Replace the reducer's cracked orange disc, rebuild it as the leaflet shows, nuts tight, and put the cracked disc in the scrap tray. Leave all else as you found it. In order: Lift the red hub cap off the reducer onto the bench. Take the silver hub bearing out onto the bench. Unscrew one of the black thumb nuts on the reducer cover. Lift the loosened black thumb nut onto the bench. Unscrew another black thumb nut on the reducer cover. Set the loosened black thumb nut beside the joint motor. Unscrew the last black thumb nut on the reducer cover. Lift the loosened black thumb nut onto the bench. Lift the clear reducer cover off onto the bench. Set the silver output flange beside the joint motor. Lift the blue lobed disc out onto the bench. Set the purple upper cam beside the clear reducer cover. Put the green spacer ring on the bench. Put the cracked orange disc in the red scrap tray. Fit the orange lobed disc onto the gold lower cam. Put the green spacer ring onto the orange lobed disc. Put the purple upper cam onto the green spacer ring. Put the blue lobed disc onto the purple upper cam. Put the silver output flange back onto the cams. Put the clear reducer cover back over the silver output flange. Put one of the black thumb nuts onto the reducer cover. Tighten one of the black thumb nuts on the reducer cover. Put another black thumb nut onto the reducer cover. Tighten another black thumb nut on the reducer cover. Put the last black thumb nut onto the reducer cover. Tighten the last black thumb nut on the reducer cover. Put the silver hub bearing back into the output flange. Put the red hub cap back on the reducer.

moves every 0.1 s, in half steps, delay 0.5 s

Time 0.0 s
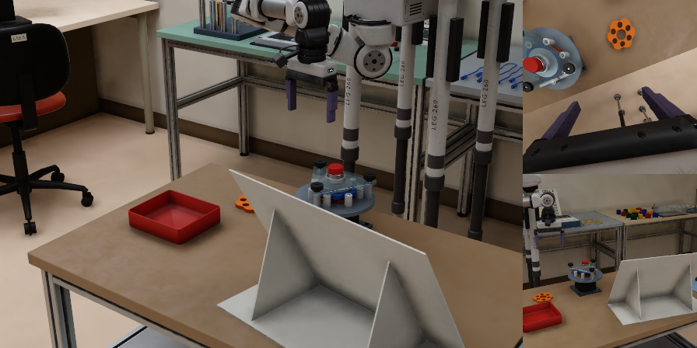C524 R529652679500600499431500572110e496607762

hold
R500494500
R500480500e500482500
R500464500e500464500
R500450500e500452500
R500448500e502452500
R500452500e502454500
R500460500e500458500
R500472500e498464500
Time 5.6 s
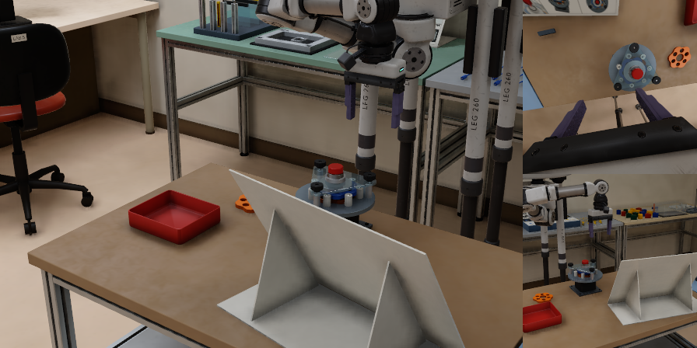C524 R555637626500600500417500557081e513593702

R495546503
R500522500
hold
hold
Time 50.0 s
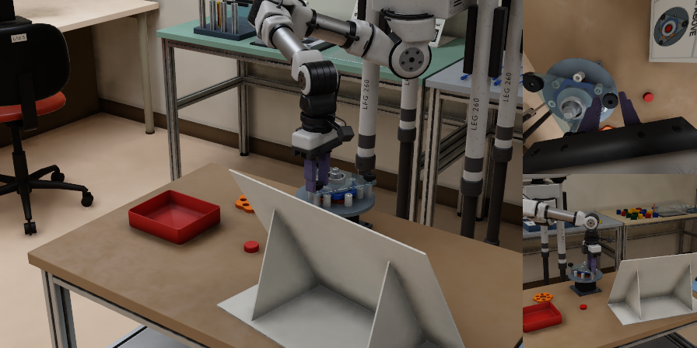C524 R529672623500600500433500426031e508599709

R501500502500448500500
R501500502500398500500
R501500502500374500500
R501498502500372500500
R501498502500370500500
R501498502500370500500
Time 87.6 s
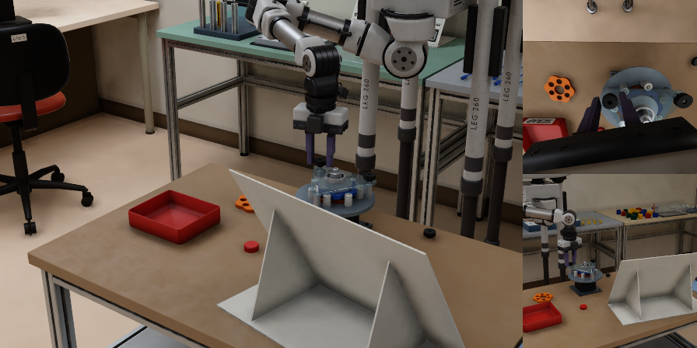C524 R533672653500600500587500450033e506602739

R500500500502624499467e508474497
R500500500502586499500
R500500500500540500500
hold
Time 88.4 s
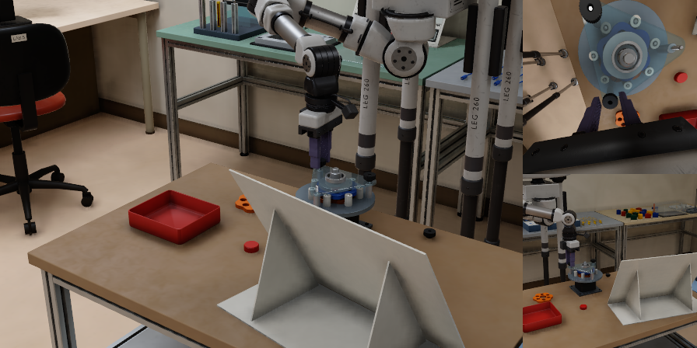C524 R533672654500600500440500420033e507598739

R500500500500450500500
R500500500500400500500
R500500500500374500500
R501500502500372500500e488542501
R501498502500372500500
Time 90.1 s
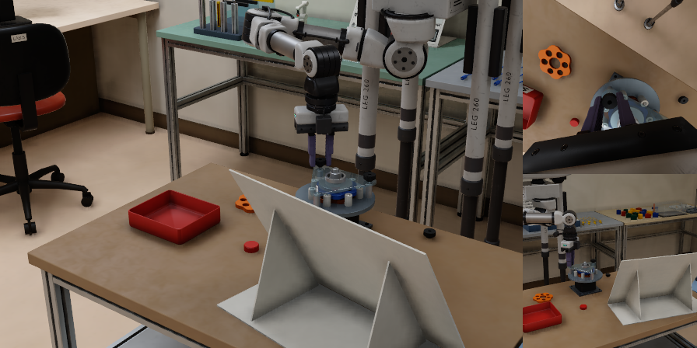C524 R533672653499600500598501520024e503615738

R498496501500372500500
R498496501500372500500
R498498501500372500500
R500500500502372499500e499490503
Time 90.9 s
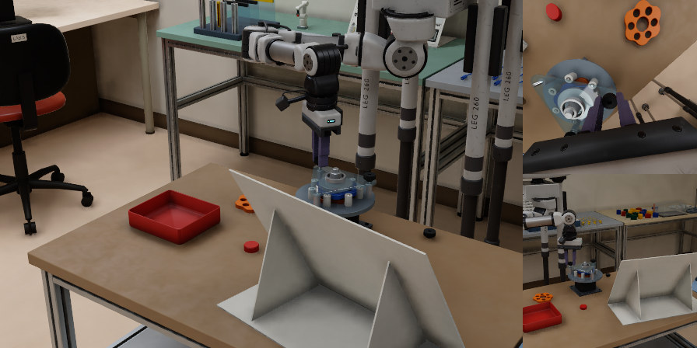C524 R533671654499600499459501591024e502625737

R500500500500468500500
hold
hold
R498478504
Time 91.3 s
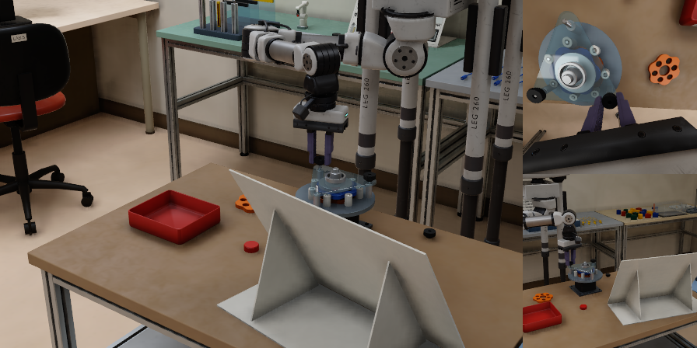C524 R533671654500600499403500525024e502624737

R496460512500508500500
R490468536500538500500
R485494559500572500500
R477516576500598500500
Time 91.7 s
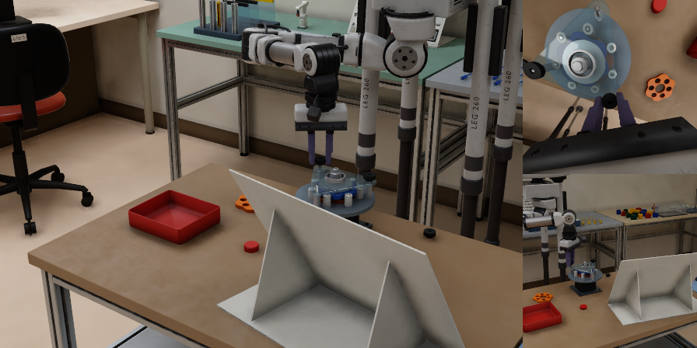C524 R533671654500600500400500502024e501626737

R477532579500610500500
R481556568502614499500
R486578551502614499500
R492598527502612499500
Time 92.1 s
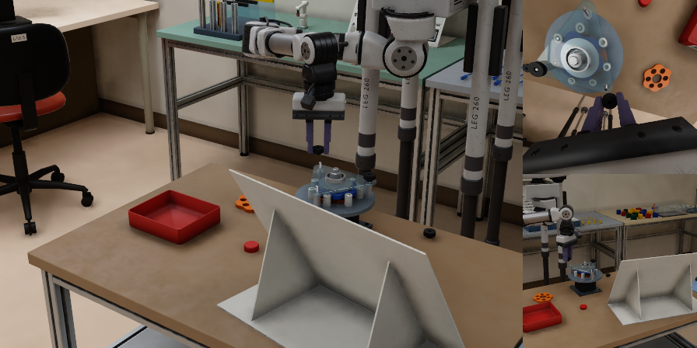C524 R532666658500600499402500519024e502623740

R498608511500606500500
R501606502500596500500e502556503
R500594500498584501500e504560499
R500570500498560501500
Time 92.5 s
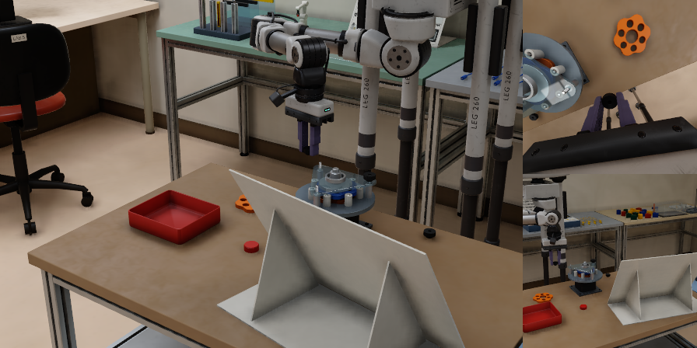C524 R528674673500600500442500582024e507624759

R500544500500536500500
R500520500500516500500
hold
hold
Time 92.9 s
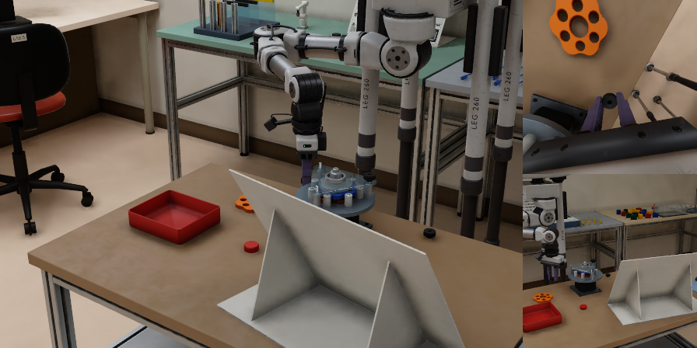C524 R527696675500600500510500599024e509632764

R500502500500500500514
hold
hold
hold
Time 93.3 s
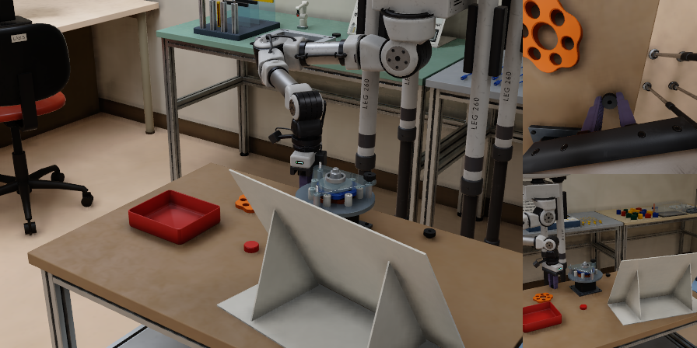C524 R527704675500600499533501594024e509639764

hold
hold
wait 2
R500474500500508500500
R500446500500524500500
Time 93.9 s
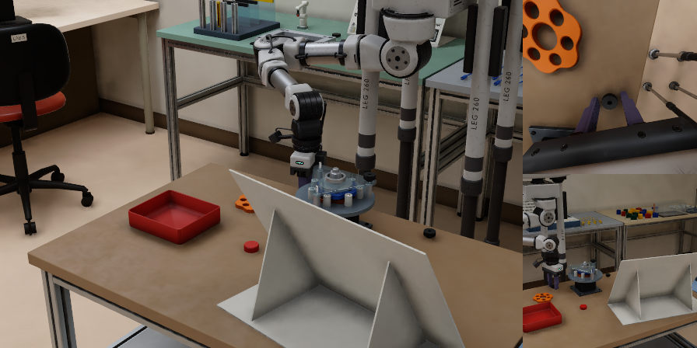C524 R527704675500600499533501594038e509639764

R498416501500558500500
R500398500502588499500
R502390496502606499500e493452490
R506394491502612499500
R517412479500614500500
R528432464501614502500
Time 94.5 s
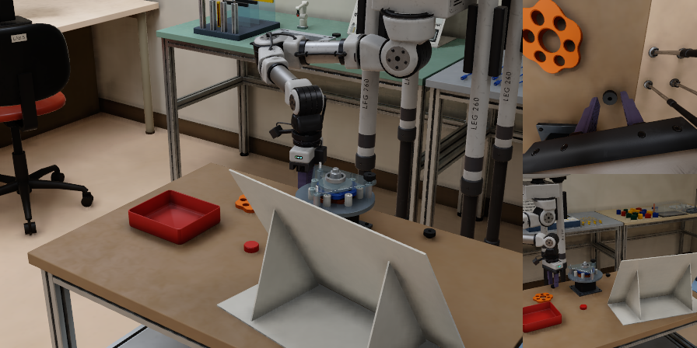C524 R527699675500600499540501592038e509637764

R540452448502614499500
R547466438502614499500
R553478432500616500500
R555486428500616500500
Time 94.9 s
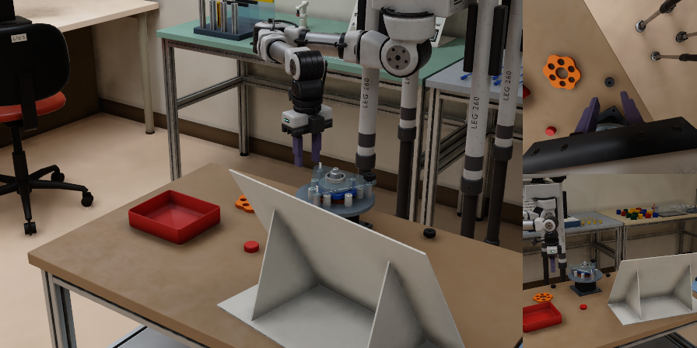C524 R527678675500600499589500546038e508627763

R557490427500614500500
R557494427500614500500
R557496427500614500500e508470402
R555500428500614500500e508492402
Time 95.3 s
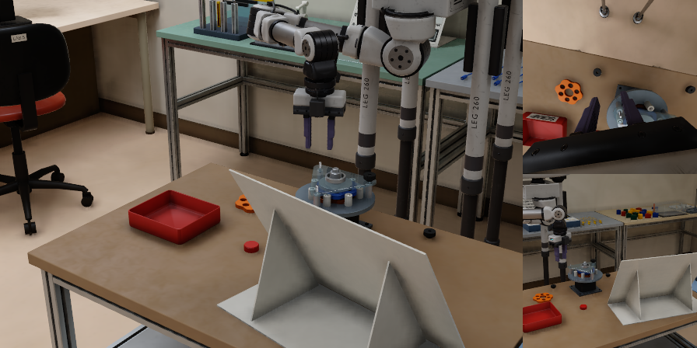C524 R535666665500600500595500468038e505614750

R548502436500602500500e512490414
R539506447498586501500e517476433
R526516467498556501500
R515524483500526500500
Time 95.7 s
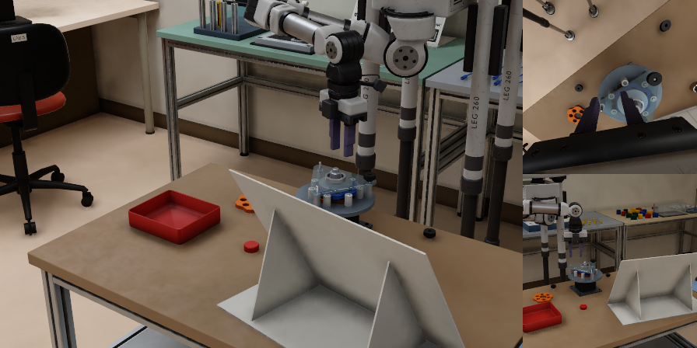C524 R546664650500600500543500410038e505601730

R505518494
hold
hold
R500500500
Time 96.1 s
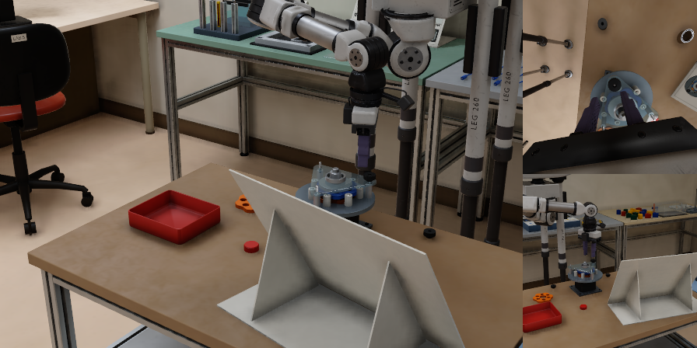C524 R556664637499600500473500404038e508597712

R500502500
R499512498
R501522497
R501526497
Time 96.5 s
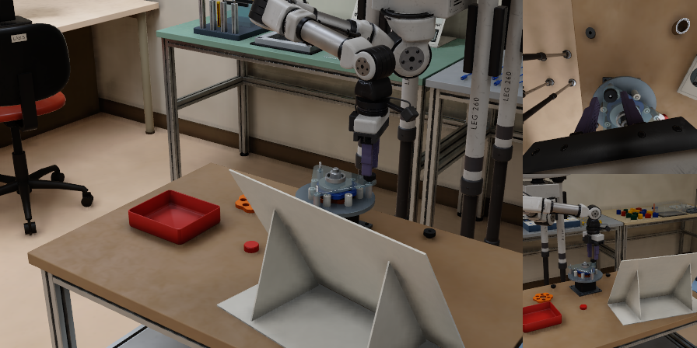C524 R558668635500600500462500407038e509597709

R500520500
R500510500
hold
hold
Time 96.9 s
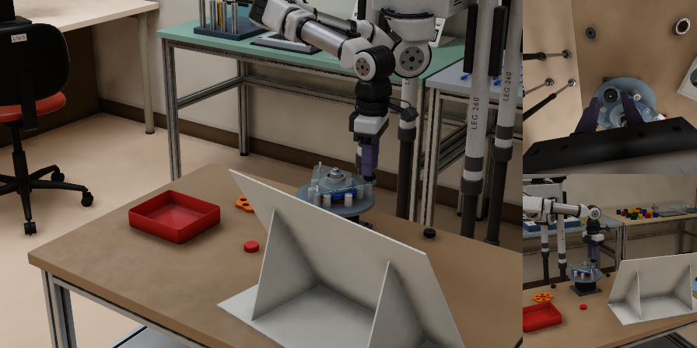C524 R558669635500600500462500407038e509597709

R500500500500500500462
hold
hold
hold
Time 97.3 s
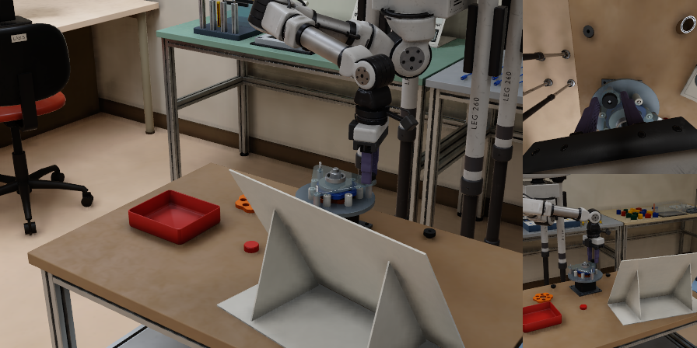C524 R558673634500600500462500407038e508599708

hold
hold
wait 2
R500500500499450498500
R500500500499400498500
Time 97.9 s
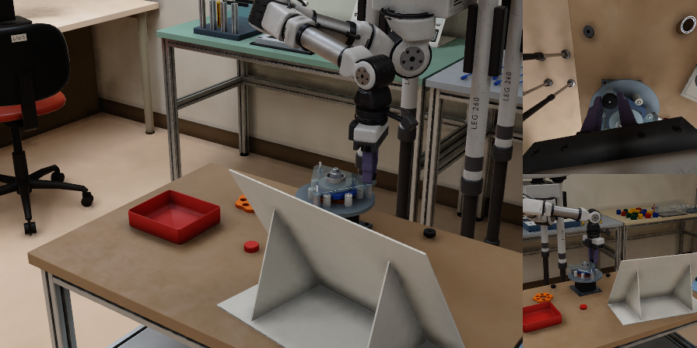C524 R558673634500600500463500407024e508599708

R500500500499374498500
R500500500499374498500
R500500500499372498500
R500498500499372498500e490540500
R500498500499372498500
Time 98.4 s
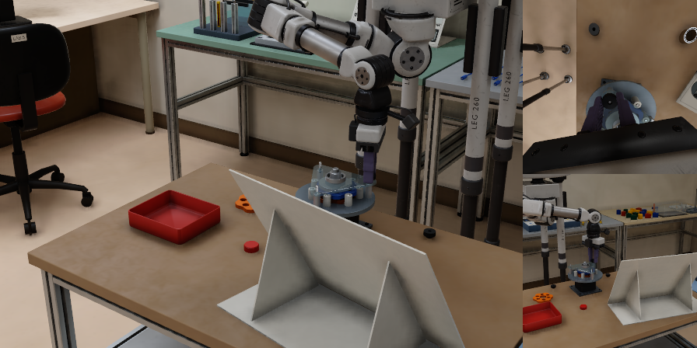C524 R558673634500600500483500401024e508600708

R500498500499372498500
R500498500499372498500
R500498500499374498500
R500498500499374498500
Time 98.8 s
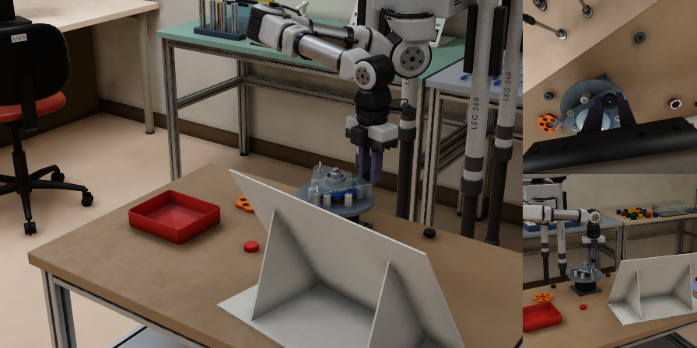C524 R558673634500600500566500425024e506606707

R500498500501372497500
R500498500502372499500
R500496500502372499500
R500496500502372499500
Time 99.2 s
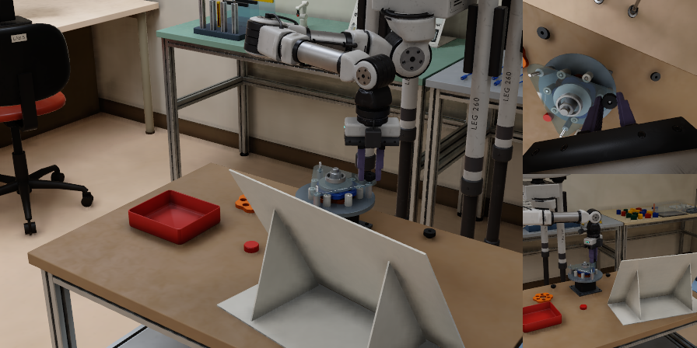C524 R558673634499600500600501505024e505613707

R500496500502372499500
R500496500502372499500
R500496500502372499500
R500496500500372500500e499526496
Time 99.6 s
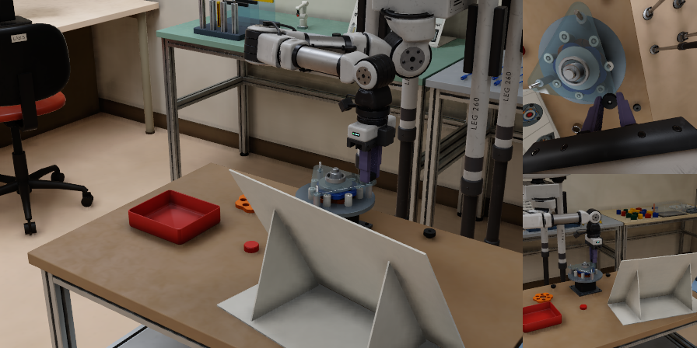C524 R558673634499600499558501581024e504618706

R500496500500372500500
R500496500500372500500
R500496500500372500500
R500496500500372500500
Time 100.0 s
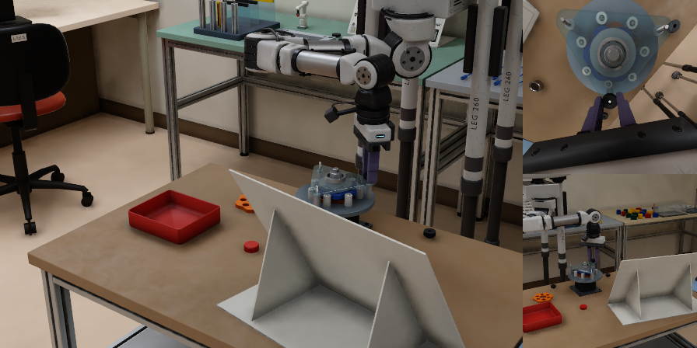C524 R558673634500600499473501596024e504622706

R500494500500382500500
R500494500500422500500
hold
R500494500500494500500
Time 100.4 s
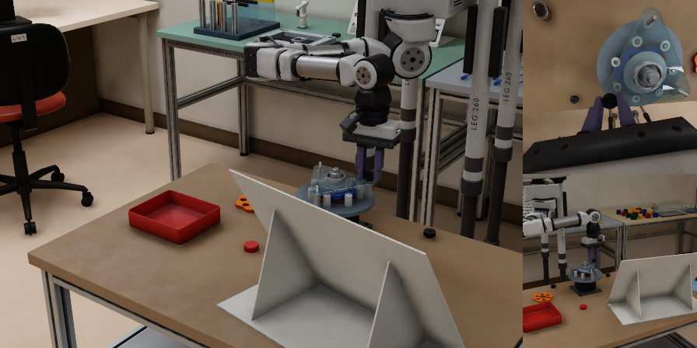C524 R558673634500600499408500539024e504627705

hold
hold
R500500500
hold
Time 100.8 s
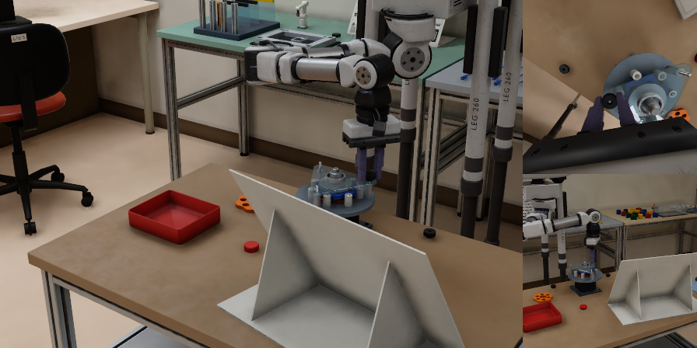C524 R558673634500600499404500472024e504629705

hold
hold
R500500500500500500510
R500500500500500500509
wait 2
R500500500500504500500
R500498500500540500500
R500496500500588500500
R500496500500618500500
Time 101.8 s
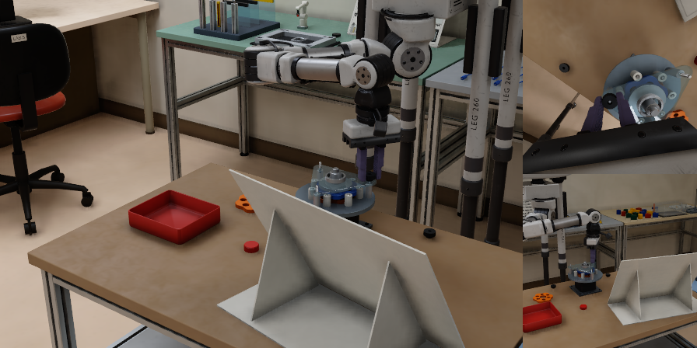C524 R558673634500600499404500472028e504629705

R500498500500626500500
R500500500500628500500e499488503
R500502500500628500500
R500502500500628500500
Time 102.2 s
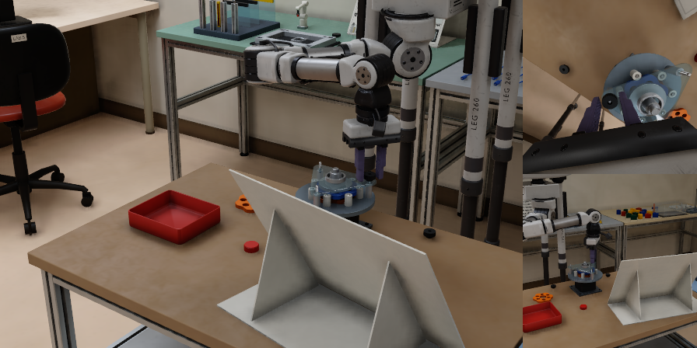C524 R558672634500600499402500481033e504629705

R500500500500628500500
R500500500500628500500
R500500500500628500500
R500500500500628500500
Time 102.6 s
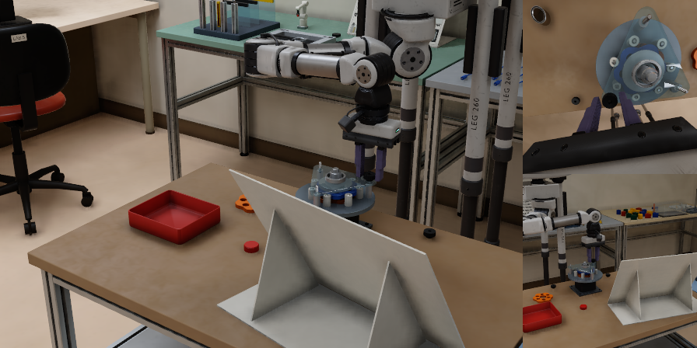C524 R558672634499600499422500562033e504625705

R500500500500628500500e501484504
R500500500500628500500
R498500501500626500500
R498500501500626500500
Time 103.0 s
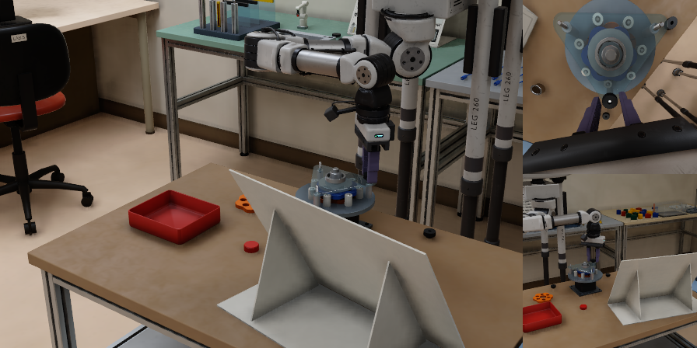C524 R558672634499600500500500600033e504621706

R501500502500628500500
R500500500500628500500e506476501
R500500500500628500500
R500500500500628500500
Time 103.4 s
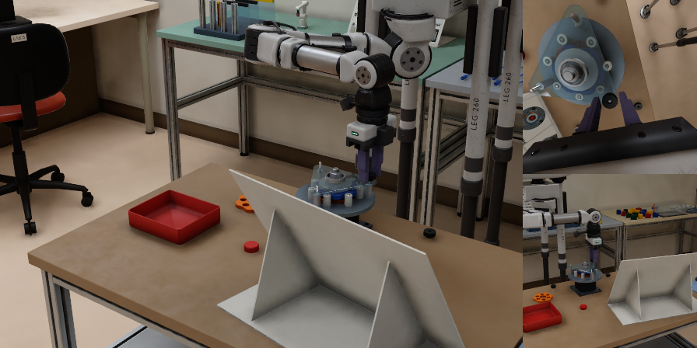C524 R558672634500600500578500562033e504617706

R500500500501628502500
R500500500501628502500e507470503
R500500500500626500500
R500502500500626500500
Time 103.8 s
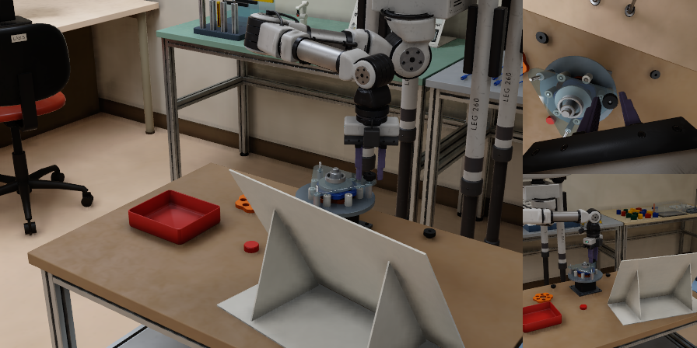C524 R558672635500600500598500478033e505611707

R500500500500624500467
R500500500500588500500
R500500500500540500500
hold
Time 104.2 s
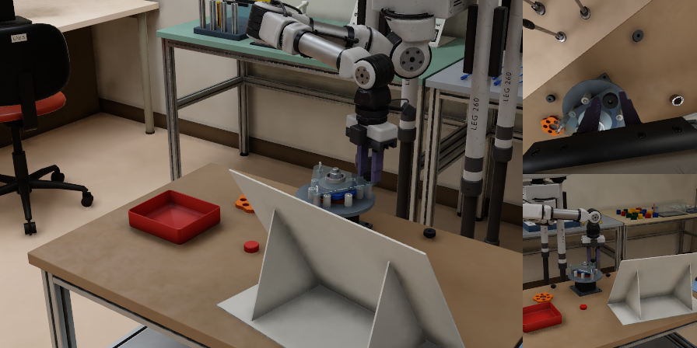C524 R558672634500600500544500410033e507605708

hold
hold
hold
hold
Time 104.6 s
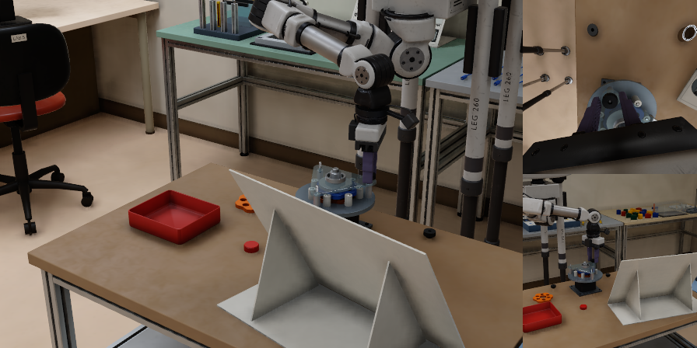C524 R558672635500600499466499406033e509598708

R500500500500450500500
R500500500500400500500e488538496
R500500500500374500500
R501500502500374500500
R501498502500372500500
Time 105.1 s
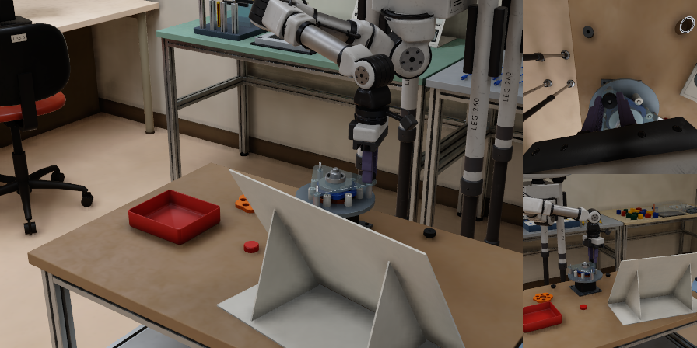C524 R558672634500600499462499407024e509598708

R501498502500372500500
R501498502500372500500
R501498502500372500500
R499498503500372500500
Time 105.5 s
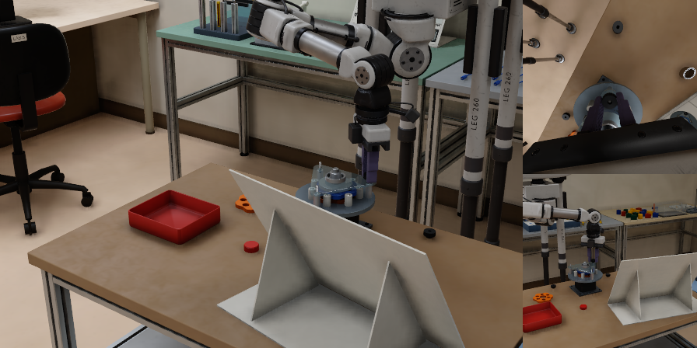C524 R558672634500600499527499404024e507603708

R499498503500372500500
R499498503500372500500
R499498503500372500500
R499498503500374500500e496530498
